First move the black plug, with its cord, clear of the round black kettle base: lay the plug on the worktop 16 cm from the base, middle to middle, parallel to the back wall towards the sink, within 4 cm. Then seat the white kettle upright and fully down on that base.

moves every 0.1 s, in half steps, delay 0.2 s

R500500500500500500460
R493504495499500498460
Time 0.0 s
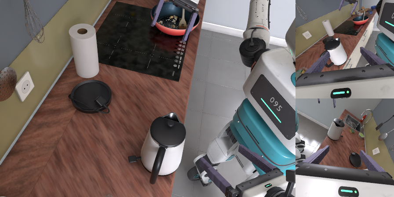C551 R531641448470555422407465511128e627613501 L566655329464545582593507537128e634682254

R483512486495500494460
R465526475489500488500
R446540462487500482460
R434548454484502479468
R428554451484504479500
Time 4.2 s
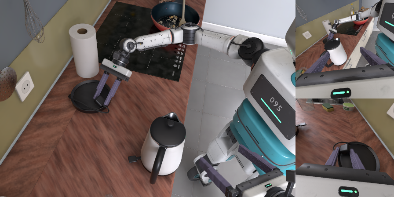C551 R466709412461562432414500550045e562666485 L566655329464545582593507537128e634682254

R483460483501514502500
R487476485500512500500
R492488491
hold
R500500500498500501500
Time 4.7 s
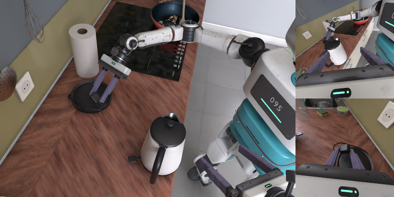C551 R462699408454563438420500560045e560662484 L566655329464545582593507537128e634682254

hold
hold
R491498489500504500500
R479500476500512500500
R462502459500520500500
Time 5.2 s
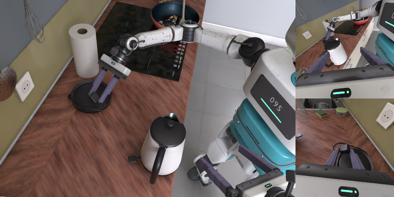C551 R462699408453562438420500560045e560663484 L566655329464545582593507537128e634682254

R451498447500528500500
R451498447500534500500
R456498456501538502500
R461498465501538502500
R467498471498536501500
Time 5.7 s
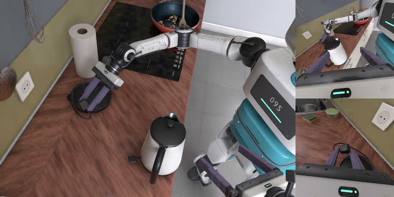C551 R451699397442563449434501575045e552665474 L566655329464545582593507537128e634682254

R472500477498536501500
R476500481500538500500
R477502483500538500500
R479510482501536502500
R481524485501534502500
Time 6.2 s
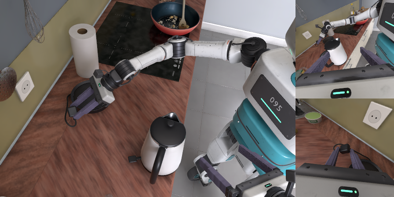C551 R443699389427563472465500594045e545668459 L566655329464545582593507537128e634682254

R484534488498528501500
R489546491498518501500
R495554497500510500500
R499540498e502510490
R500522500e498498501
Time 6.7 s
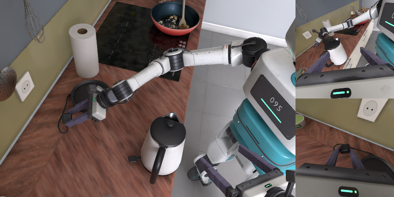C551 R438706385422563493492500600045e542672444 L566655329464545582593507537128e634682254

R501510502e500496506
hold
R500502500
hold
R500500500500500500540
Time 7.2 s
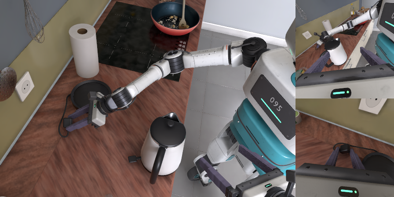C551 R438713385422562495493500600045e542672443 L566655329464545582593507537128e634682254

R500500500500500500540
R500500500500500500540
R500500500502500499540
R500500500502500499540
R500500500500500500540
R500500500500500500540
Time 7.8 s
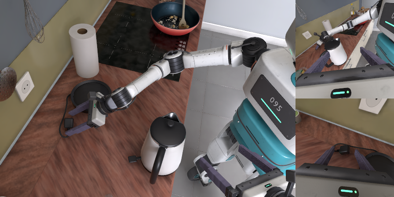C551 R438713385422563495494500600085e542672443 L566655329464545582593507537128e634682254

R500500500500500500530
hold
hold
R500498500
R506488500
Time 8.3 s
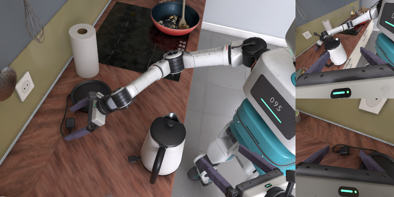C551 R438713385422563495494500600128e542672442 L566655329464545582593507537128e634682254

R511476501
R521456503
R531440505500498500500
R542432508500494500500
R552430513500488500500
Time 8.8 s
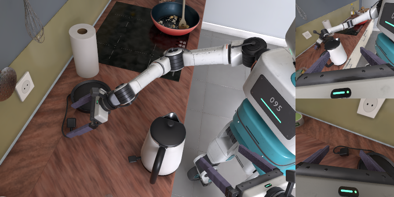C551 R440707385422563495494500600128e542671445 L566655329464545582593507537128e634682254

R561432518502482499500
R568436523502478499500
R575438522500474497500
R578438519502472496500
R581440514503470497500
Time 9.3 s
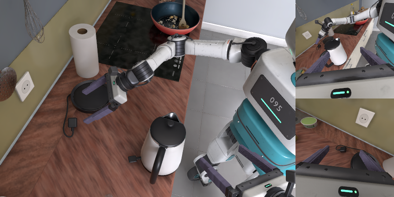C551 R457686390424563483478500598128e545665461 L566655329464545582593507537128e634682254

R583444507502468499500
R586446502500468497500
R590448496502466496500
R590454488502464496500
R589460480500464497500e525472531
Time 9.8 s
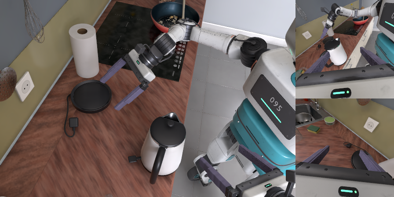C551 R481670392433564463451499587128e554657479 L566655329464545582593507537128e634682254

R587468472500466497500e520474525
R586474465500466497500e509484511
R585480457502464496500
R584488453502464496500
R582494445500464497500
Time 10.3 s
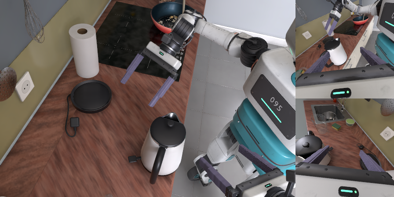C551 R505661385449566444425499567128e559651486 L566655329464545582593507537128e634682254

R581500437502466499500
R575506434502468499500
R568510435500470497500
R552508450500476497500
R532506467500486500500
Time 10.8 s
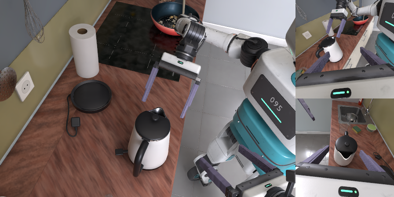C551 R525660370468567433409499542128e554652480 L566655329464545582593507537128e634682254

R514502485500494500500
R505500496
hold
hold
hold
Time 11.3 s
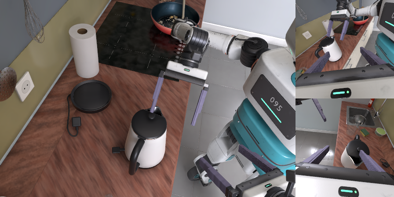C551 R533662362477568430405500531128e550654474 L566655329464545582593507537128e634682254

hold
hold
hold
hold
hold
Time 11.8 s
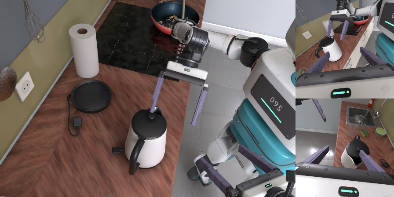C551 R533662362477568430405500531128e550654474 L566655329464545582593507537128e634682254

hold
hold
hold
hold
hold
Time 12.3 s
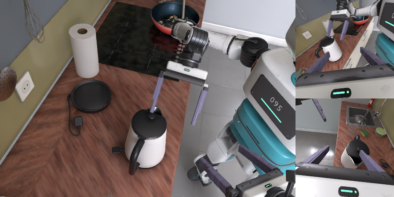C551 R533662362477568430405500531128e550654474 L566655329464545582593507537128e634682254

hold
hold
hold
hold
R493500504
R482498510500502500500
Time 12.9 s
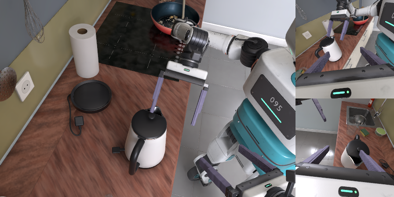C551 R533662362477568430405500531128e550654474 L566655329464545582593507537128e634682254

R469496516497506500500
R456498520497508500500
R451500519498508501500
R454502517500508500500
R462504512500506500500
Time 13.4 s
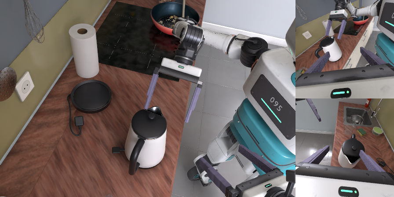C551 R526661365475567430406500534128e552654477 L566655329464545582593507537128e634682254

R475504508
R488502505
hold
hold
R496508490
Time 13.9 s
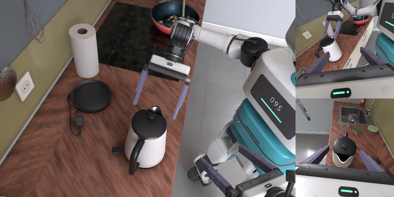C551 R518662369472567431407500538128e553654478 L566655329464545582593507537128e634682254

R492518478
R487534464500502500500
R483542456
R482542458
R484536463
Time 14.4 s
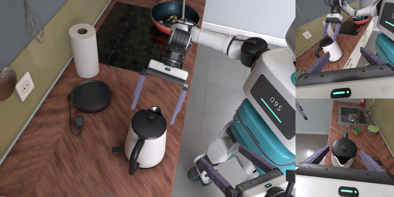C551 R516665365472567431408500538128e550657475 L566655329464545582593507537128e634682254

R490524477
R495512488
R499504496
R500502497
hold
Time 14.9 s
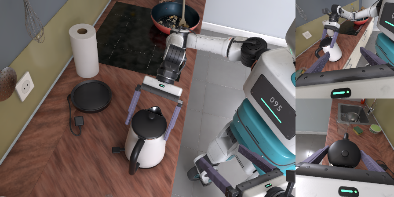C551 R512674356471567431408500539128e547661468 L566655329464545582593507537128e634682254

hold
R498500501500500500460
R498500501500500500460
R500500500500500500460
hold
R498500501500500500490
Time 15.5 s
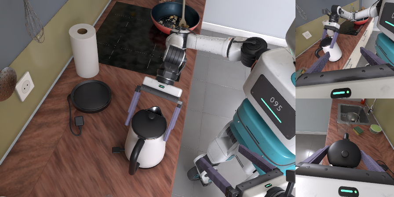C551 R512675355471567431408500539128e547661468 L566655329464545582593507537128e634682254

R498500501500500500490
R500498500500500500490
R498496494
R492492485
R489478475
R489464472
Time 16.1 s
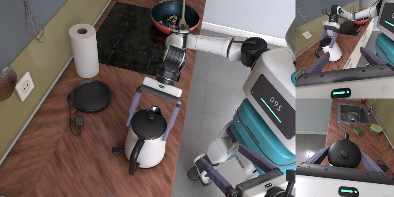C551 R512674355472567432408500539120e547661467 L566655329464545582593507537128e634682254

R493446480e483474478
R498436491
R502446499497500503500
R500466500
R500482500
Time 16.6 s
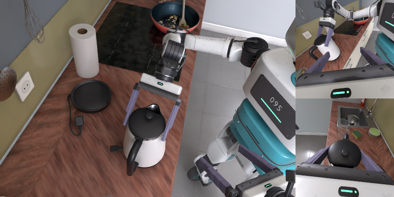C551 R510664350472567432408500538120e542656460 L565655329464545582593507537128e634682254

hold
R503494500
hold
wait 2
R491494514498504501500
R477494528498508501500
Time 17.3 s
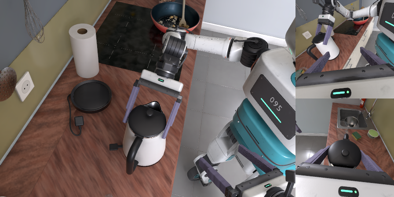C551 R510661350471567432408500539120e541655459 L565655329464545582593507537128e634682254

R456492549498512501500
R440490565498518501500
R431486576498522501500
R429486580498524501500
R428488582498524501500
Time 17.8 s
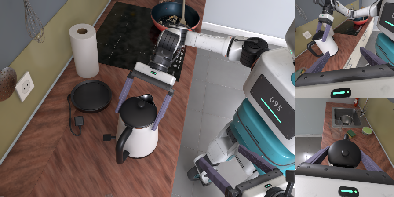C551 R501661360465567434412500547120e544654465 L565655329464545582593507537128e634682254

R427488580498524501500
R428488582500524500500
R429488580500524500500
R429488580498524501500
R429486580500522503500
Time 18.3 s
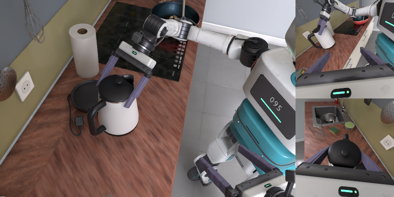C551 R480659382452567444424500566120e549652474 L565655329464545582593507537128e634682254

R429486583500524503500
R431488582498524501500
R431492579498522501500
R435498575498522501500
R448514562500518503500
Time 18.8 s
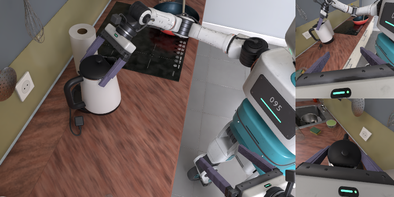C551 R460657405440567456441501581120e550650476 L565655329464545582593507537128e634682254

R460526546501514502500
R478526527500508500500
R494518508
R501506502
hold
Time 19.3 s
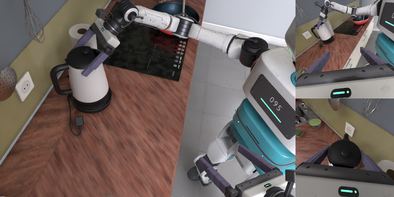C551 R447663420434567465453500588120e550651476 L565655329464545582593507537128e634682254

hold
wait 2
R504492499
R506490498
hold
hold
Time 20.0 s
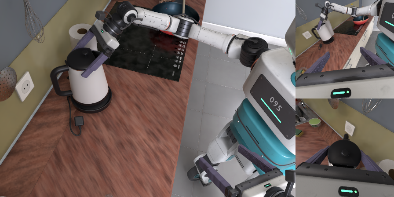C551 R446664420434567465453500588120e550652476 L565655329464545582593507537128e634682254

hold
R503498500
R503504500
R504514502
R505518503
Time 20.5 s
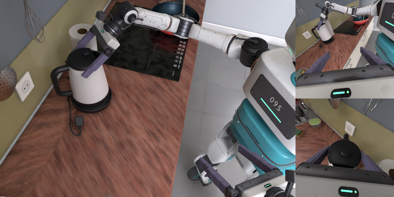C551 R447665420434567465453500588120e551652476 L565655329464545582593507537128e634682254

R510518505
R514512507
R514504507
R511502504
R507500502
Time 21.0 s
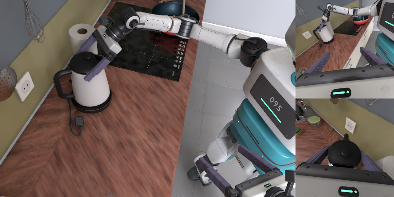C551 R449670421434566465453500588120e553654479 L565655329464545582593507537128e634682254

R504500499502500499500
R503498500
hold
R500502500500500500510
hold
hold
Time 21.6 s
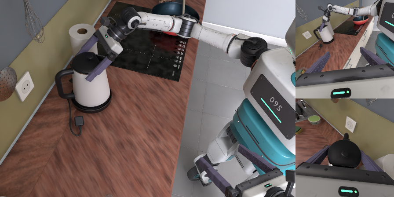C551 R450670421434567465453500588120e554654480 L565655329464545582593507537128e634682254

hold
R501502502
R507496502
R515486508
R527472516
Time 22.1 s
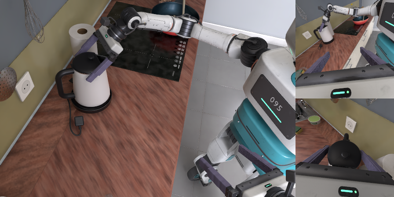C551 R450670422434566465453500589128e554654480 L566655329464545582593507537128e634682254

R540460521
R552450526
R559440531
R563436533
R560440532
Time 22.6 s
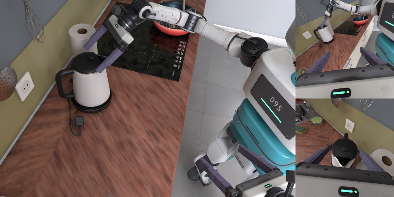C551 R460660427434566465454500589128e559650486 L566655329464545582593507537128e634682254

R545456524
R529470515
R512486508
hold
R500500500
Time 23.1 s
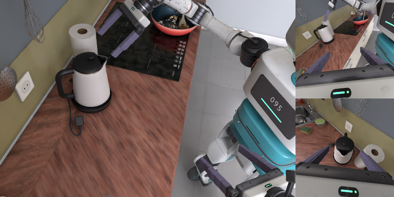C551 R472647433434566465454500589128e567645493 L566655329464545582593507537128e634682254

hold
hold
hold
R497502500
R497504500
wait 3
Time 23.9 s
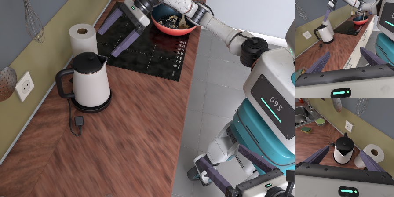C551 R472647433434567465453500589128e567645493 L566655329464545582593507537128e634682254

hold
hold
hold
hold
hold
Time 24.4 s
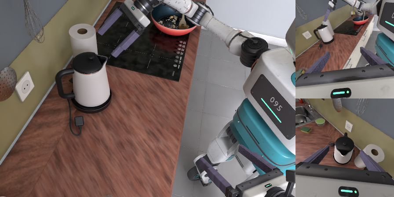C551 R472648433434567465453500589128e567645493 L566655329464545582593507537128e634682254

hold
hold
hold
hold
hold
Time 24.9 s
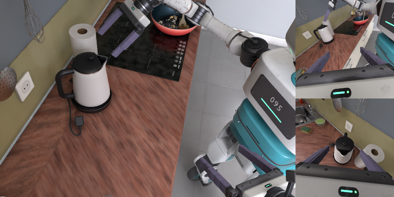C551 R472648433434567465454500589128e567645493 L566655329464545582593507537128e634682254

done
